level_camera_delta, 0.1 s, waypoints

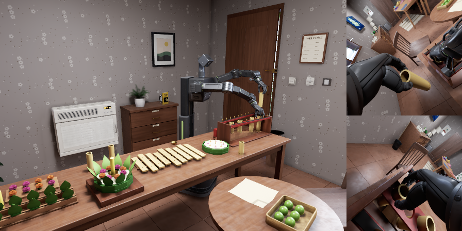R 807 549 2025, 1 100 -2, 75 -2 -66, 43, tips 12 12 104, 20 67 105, 5 67 105, -8 34 51, -18 34 46. L 864 346 2165, 0 100 0, -55 0 83, 30, tips 13 -19 104, 19 -61 105, 6 -62 105, -9 -36 47, -18 -35 43. Base. Camera 1488, 0 25 97, 100 1 0

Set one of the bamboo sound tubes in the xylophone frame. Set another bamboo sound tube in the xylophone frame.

R499491500501500501501t500499500i500500500m500499500r500500502l501499503 L501500500500498500486t501482495i499508498m500510497r501501500l500500500 B500500500
